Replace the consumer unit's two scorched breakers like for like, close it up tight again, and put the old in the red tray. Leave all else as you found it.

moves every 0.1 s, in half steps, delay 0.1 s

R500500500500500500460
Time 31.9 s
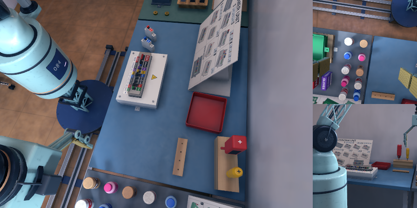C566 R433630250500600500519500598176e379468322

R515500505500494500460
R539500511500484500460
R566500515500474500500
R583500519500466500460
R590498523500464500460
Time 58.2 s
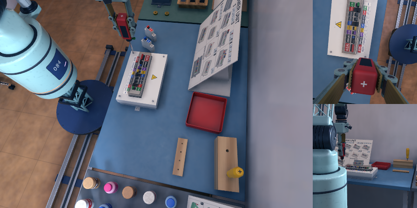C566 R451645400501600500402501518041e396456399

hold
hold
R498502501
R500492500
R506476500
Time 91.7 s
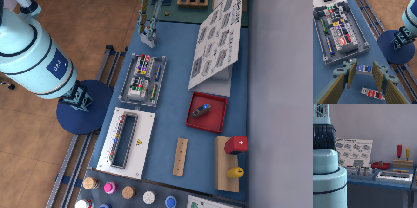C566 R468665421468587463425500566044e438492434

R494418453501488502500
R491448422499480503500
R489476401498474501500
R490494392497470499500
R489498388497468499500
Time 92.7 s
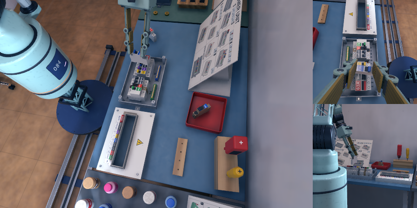C566 R463650375485588454404499529044e421472409

R494518446496484500500
R498520473496492501500
R498514490
R500508500497498499500
hold
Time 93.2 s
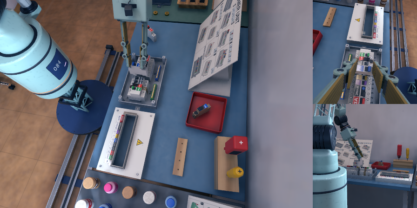C566 R462654365490587451402499520044e422472404

hold
hold
R500510500
R500520500
R500526500
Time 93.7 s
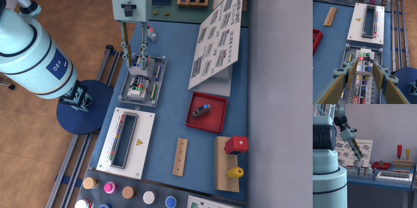C566 R462655366491587451402500519044e423473404

R498526501
R498536501
R500546500
R502554499
R500554500
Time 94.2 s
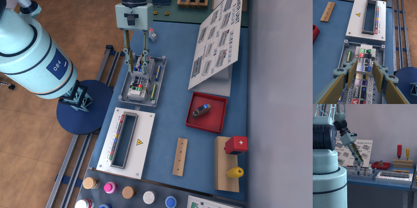C566 R462666366490586451402500519044e433481405

R500544500
R500530500
R500522500
R500520500
R500514500
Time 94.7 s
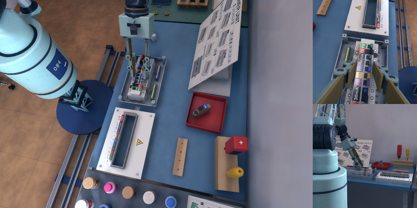C566 R462674366490586450402500519044e439487405

R500512500
hold
hold
R500506500
R500500500
R500498500
R500496500
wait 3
R500496500501500502516
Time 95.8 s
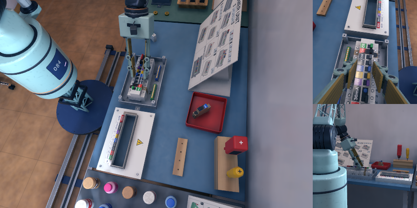C566 R462674366491586451402500519044e439487405

hold
hold
hold
hold
R500502500500500500500
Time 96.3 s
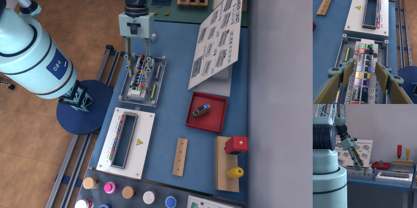C566 R462674366490587451402500519060e438487405

R499494498
R498480494
R496476480
R491488456
R490502442
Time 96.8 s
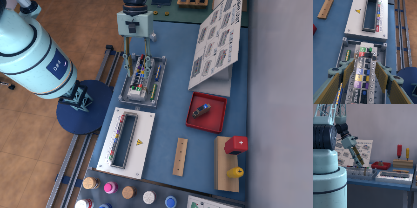C566 R461670361490587451402500519060e436484401

R488504442
R491508461
R496520480
R500522494
hold
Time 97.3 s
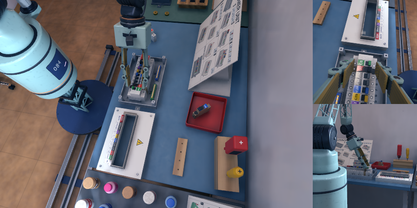C566 R459674352490587451402499519060e438486394

hold
hold
hold
R500500500500500500475
hold
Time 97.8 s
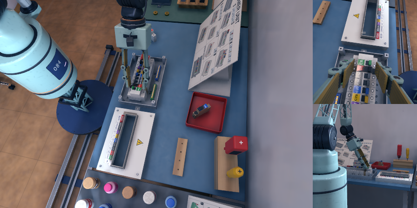C566 R459674352490587451402500519059e438486394

hold
hold
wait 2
R500498500
R500490500
R500474500
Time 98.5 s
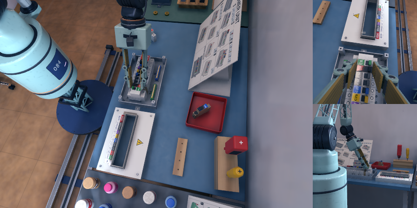C566 R459674352490587451402499519044e438486394

R500454500
R500436500
R500416500
R509412494500498500500
R526428485501494502500
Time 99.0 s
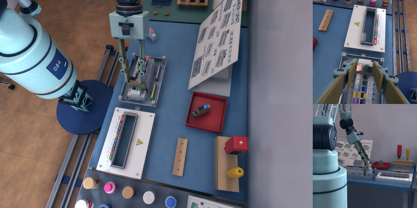C566 R459658352491587451402500518044e427476395

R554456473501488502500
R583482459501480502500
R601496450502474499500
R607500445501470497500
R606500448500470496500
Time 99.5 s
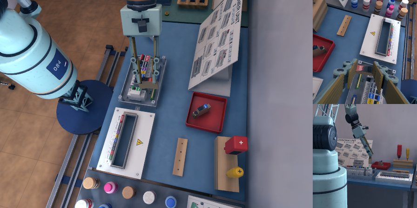C566 R480650342497588453400497501044e423473387

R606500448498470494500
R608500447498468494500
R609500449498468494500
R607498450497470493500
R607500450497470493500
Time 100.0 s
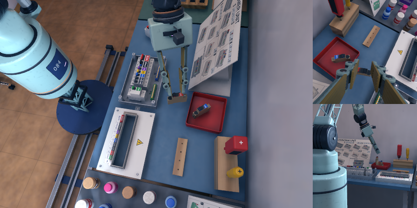C566 R504650330508589454403497478035e429479380

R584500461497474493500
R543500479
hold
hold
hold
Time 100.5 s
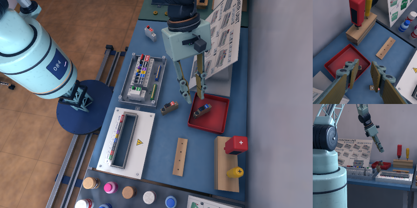C566 R518650323516588455406500465035e433483375

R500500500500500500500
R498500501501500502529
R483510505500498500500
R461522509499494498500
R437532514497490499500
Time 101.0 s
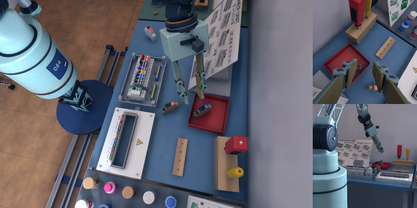C566 R516651324517588455407500464053e432483376

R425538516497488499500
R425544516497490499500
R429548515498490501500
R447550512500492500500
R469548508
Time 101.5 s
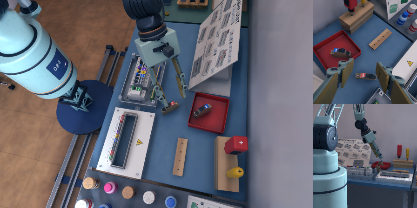C566 R497663328524586455411501454064e431482375

R488538503
R496524500
R497508499
R500502500501500502500
R502502499
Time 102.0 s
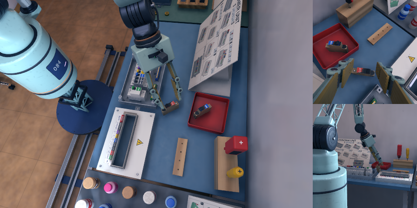C566 R495669329523586455411500454064e435485375

hold
R500502500500500500496
R498512501
R498530501
R500542500
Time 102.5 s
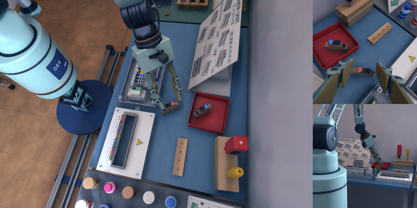C566 R495670329523587456411500454061e435486374

R502540499
R500526500
hold
hold
hold
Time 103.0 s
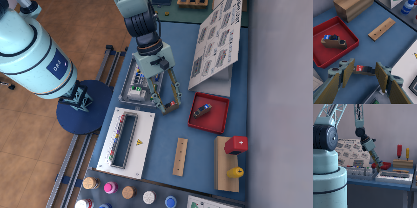C566 R495677328523586455411500454060e441492373

hold
R500500500500500500475
hold
hold
hold
hold
